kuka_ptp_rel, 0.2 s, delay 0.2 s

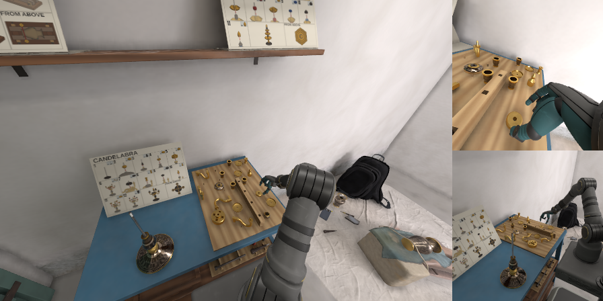R joints 51 35 2 102 65 43 -77, 453 -247 66, 10 42 -90, 97 -23 0, 31, tips 13 9 104, 13 69 105, 6 37 62. Torso joints 460. Base. Camera 21 126 708, 76 -29 -59, -36 -93 0

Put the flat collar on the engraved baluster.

PTP_REL {A1 -0.02, A2 -0.02, A3 0.02, A4 0.06, A5 0.05, A6 -0.05, A7 -0.04}
GRIP(31.5)
